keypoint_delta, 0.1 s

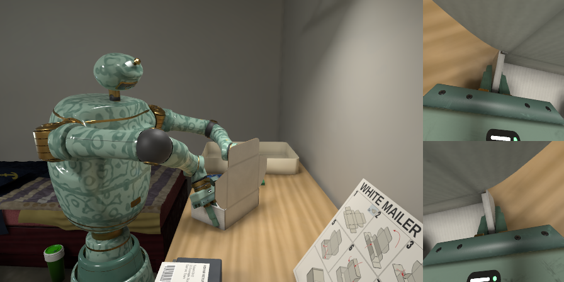R 14 480 843, 39 87 -30, -62 0 -78, 9. L 156 479 1018, 39 87 -31, -63 1 -78, 9. Base. Camera 502, 0 23 97, 100 1 0

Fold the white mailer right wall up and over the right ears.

R498501488508494494515494500 L496502489511495503504496497 B500500500
